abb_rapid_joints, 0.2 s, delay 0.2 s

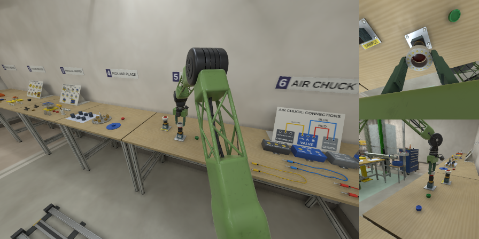R joints -8 35 89 0 55 39, 893 121 139, 0 0 -100, -51 -86 0, 56. Torso joints 529. Base. Camera 31 188 639, 88 -6 -46, -7 -100 0
MoveAbsJ [-8.3,35.4,89.4,-0.3,55.2,39.5], vmax, fine, tool0;
g_MoveTo 56.5;
Set_torso [529.2];
Set_base [0.0,0.0,0.0];

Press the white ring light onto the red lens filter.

MoveAbsJ [-8.3,36.2,90.5,-0.3,53.2,39.5], vmax, fine, tool0;
g_MoveTo 46.4;
Set_base [0.1,0.1,0.0];
